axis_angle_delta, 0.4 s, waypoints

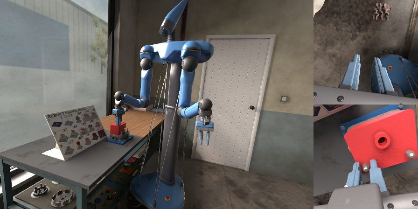R 386 -201 150, 0 0 -100, -98 -20 0, 19. L 286 471 183, 10 14 -98, 26 -96 -11, 24. Base. Camera 1111 738 527, -78 -60 -17, -62 78 8

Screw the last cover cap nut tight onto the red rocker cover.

right position: 0.0 0.0 -0.1; rotation: 0.00 0.00 1.00 50.8
left position: 0.0 0.0 0.0
base: 0.0 0.0 0.0
